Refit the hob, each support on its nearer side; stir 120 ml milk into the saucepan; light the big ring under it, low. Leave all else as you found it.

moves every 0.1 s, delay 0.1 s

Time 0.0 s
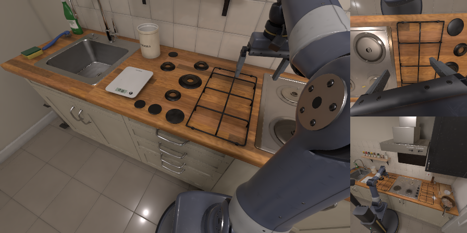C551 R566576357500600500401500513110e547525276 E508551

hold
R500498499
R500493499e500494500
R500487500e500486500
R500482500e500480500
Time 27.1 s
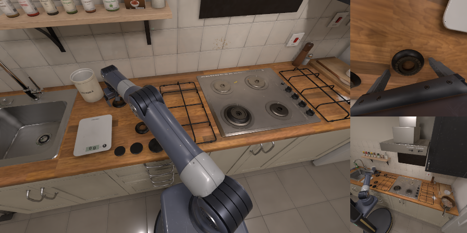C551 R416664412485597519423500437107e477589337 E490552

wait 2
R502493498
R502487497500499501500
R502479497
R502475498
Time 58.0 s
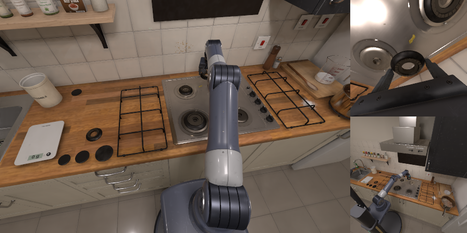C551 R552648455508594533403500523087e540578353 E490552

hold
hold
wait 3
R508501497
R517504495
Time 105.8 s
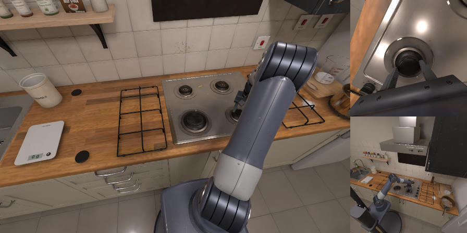C551 R589661385501600500410500544066e560549327 E490552

hold
hold
hold
R498488499500500500513
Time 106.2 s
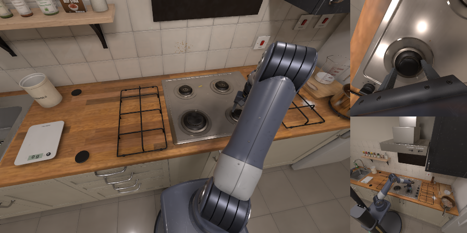C551 R589661385501600500410501544067e560549327 E490552

R494479497500499500500
R476481491500494500500
R457488486500489500500
R446491483500487500500
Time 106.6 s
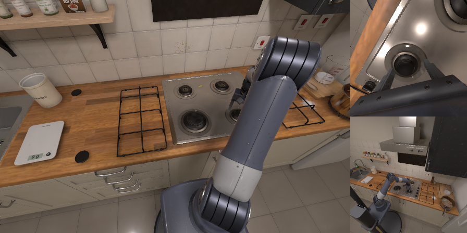C551 R582654383501600500408501539080e557544323 E490552

R442493481500486500500
R442494480500486500500
R442495480500486500500
R440495480499485501500
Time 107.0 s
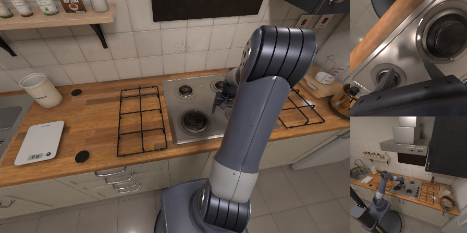C551 R553651373502600501401501515080e541534314 E490552

R442496481499485501500
R442497481500486501500
R442498481500486501500
R441498481500486501500
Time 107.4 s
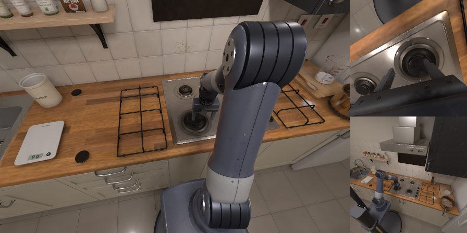C551 R528650365501600501400501493080e531531307 E490552

R441498481500486501500
R441498481500485501500
R440498481500485501500
R442499481499486500500
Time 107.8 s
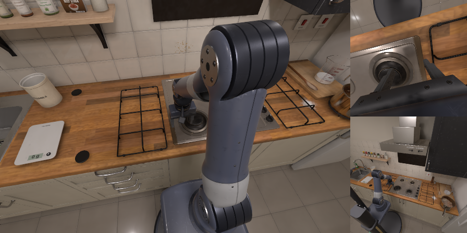C551 R502649356501600501404501471080e521529302 E490552

R441499481499486500500
R442499481500486501500
R440499481500485502500
R442500481499486501500
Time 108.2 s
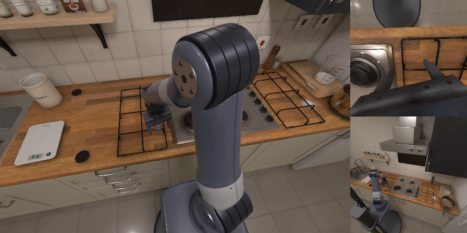C551 R479649349501600501412501453080e514530300 E490552

R441500481499486501500
R441500481500486501500
R441500481500486501500
R441500481500485501500
